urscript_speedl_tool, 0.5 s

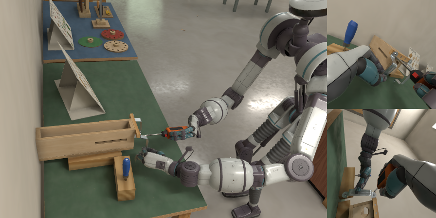R 155 929 1052, -93 11 -35, 25 -51 -82, 36, tips 9 31 152, 31 84 154, 8 91 155. L 42 999 1003, -38 39 84, 92 20 33, 2, tips 24 -40 153, 27 -62 154, 6 -62 152. Base. Camera 1888, 8 60 80, 99 -13 0

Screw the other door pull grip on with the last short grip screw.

speedl(in_tool([0.000, 0.000, 0.000, 0.00, 0.00, 0.00]), a=5) # right
rq_move(210) # right
set_thumb([0.000, 0.000, 0.000]) # right
set_index([0.000, 0.000, 0.000]) # right
set_middle([0.000, 0.000, 0.000]) # right
speedl(in_tool([-0.002, -0.003, -0.001, 0.01, -0.01, 0.01]), a=5) # left
rq_move(255) # left
set_thumb([-0.005, -0.002, 0.000]) # left
set_index([0.000, -0.003, 0.002]) # left
set_middle([0.000, 0.000, 0.000]) # left
set_base([0.000, 0.000, 0.000])
